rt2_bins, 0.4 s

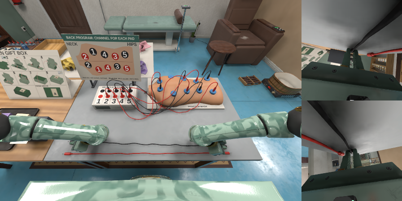R 288 -361 15, -3 -77 -64, 100 -4 0, 10. L 309 396 15, 3 83 -56, -100 4 0, 10. Base. Head 0 53. Camera 131 0 593, 61 0 -79, 0 -100 0

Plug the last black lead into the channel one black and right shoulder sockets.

0 153 140 166 140 120 120 255 147 122 164 110 117 139 254 128 128 128 128 128
